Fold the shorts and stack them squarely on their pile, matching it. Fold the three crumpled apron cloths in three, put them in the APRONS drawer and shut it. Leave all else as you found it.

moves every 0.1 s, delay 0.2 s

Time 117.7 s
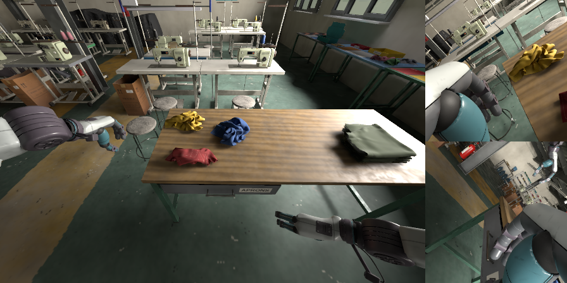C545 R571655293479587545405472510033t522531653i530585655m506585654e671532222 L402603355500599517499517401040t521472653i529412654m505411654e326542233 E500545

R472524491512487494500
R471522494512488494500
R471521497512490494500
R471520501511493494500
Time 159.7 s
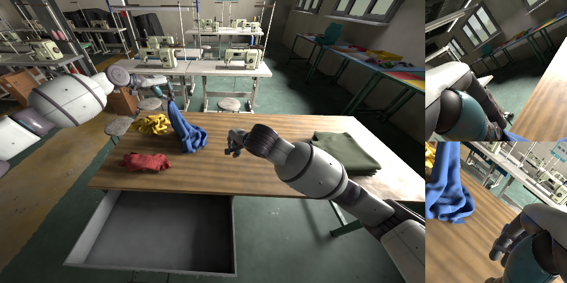C545 R522626363498599514484486598028t521534653i530582655m505582655e628611277 L444593426531591529434542438000t517446652i530437654m503438656e357564296 E500545

R454503501 L488518515
R457503501498501500500 L488517514
R463503501498501500500e465506519 L489516512
R471502501 L492512509
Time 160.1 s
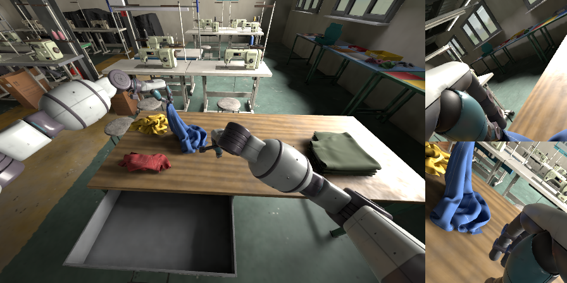C545 R503627363498599511485489598028t521534653i530582655m505582655e610616289 L439601432531591529434542438000t517446652i530437654m503438656e360569298 E500545

R479501501 L495508507
R489501500
R497500500500500500500 L499501501
hold
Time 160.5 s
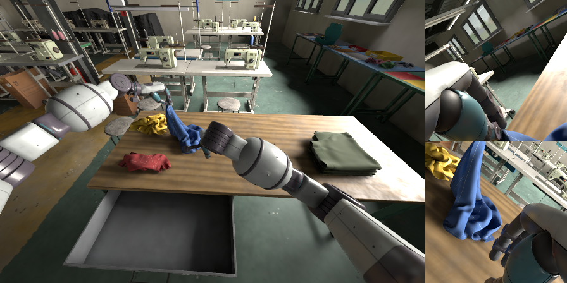C545 R491628364499600509486491599028t521534653i530582655m505582655e598618295 L436606435531591529434542438000t517446652i530437654m503438656e363572300 E500545

L500500500500500500500
hold
hold
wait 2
R508499497500501502500t500498500i500502500m500502500 L500491498501498499500
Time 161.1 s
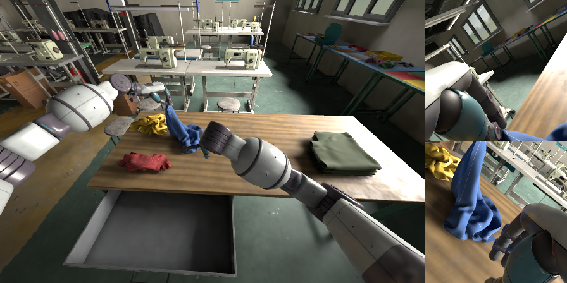C545 R491628364499600509486491599028t521534653i530582655m505582655e597619296 L436606436531591529434542438000t517446652i530437654m503438656e363572300 E500545

R518498495500502504500t500494500i500505500m500505500 L501482496501497499500e491489495
R528496492501503506500t500491500i500508500m500508500 L502471493502495499500e486481492
R533494489501504508500t500491500i500509500m500509500 L504464491502493498500
R538494488501506510500 L505459489502492498500
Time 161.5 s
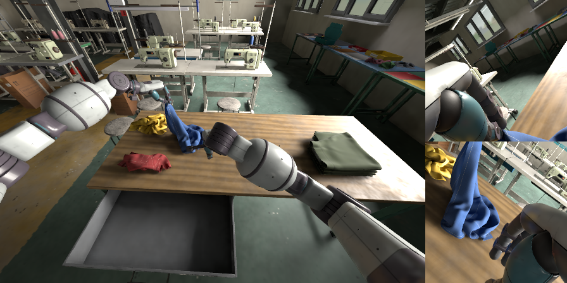C545 R496627362495599509488490599035t521531653i530586655m505586655e601619293 L436601435531590531436543436000t517446652i530437654m503438656e362570299 E500545

R540494488501506511500e542498464 L506456488503491498500
R539495489501506511500e542495463 L507455487503491497500
R537494490501506510500 L508455486503491497500
R534495490502505510500 L510456485503490498500
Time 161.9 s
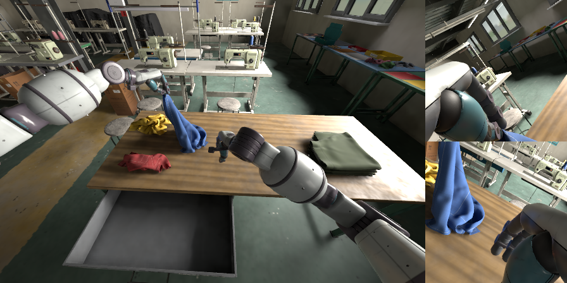C545 R511625358482598512497487599049t521524653i530593655m505593655e616620280 L438584431529588538446548431000t518446652i530437654m503438656e355561295 E500545

R532494491502505510500 L511456484503489498500
R531495492502505511500 L514456483503489498500
R529495493502505511500 L516457482503490498500
R527495493502504510500e529485463 L518459481504489498500
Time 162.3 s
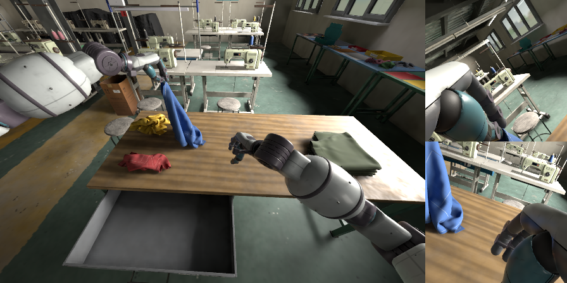C545 R525621354467593517508485599049t521523653i530593655m505593655e634616260 L443563424526585546459553426000t518446652i530437654m503438656e350553291 E500545

R525495494502505510500e527484464 L518461481504489498500
R523496494503505510500e524485465 L521464480503489498500
R521497493503505510500e520488466 L524466478503489499500
R519496494503505510500e515491468 L527469477503489499500
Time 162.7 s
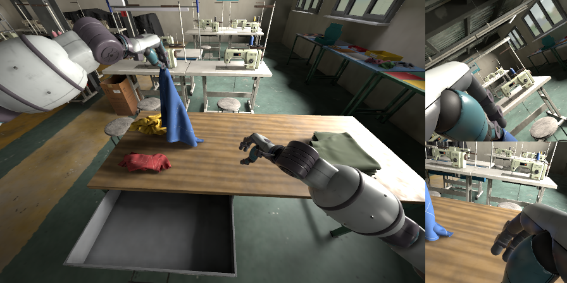C545 R534620351457587522516484597049t521523653i530593655m505593655e642612249 L450548417521582553470557424000t518445652i530435655m503438656e350552291 E500545

R517496495503505510500 L530470477503489499500
R515498495503506510500 L532474477503488500500
R513499495502506510500 L535477476503488500500e526489529
R511498495502506509500 L535480477502489500500e528487530
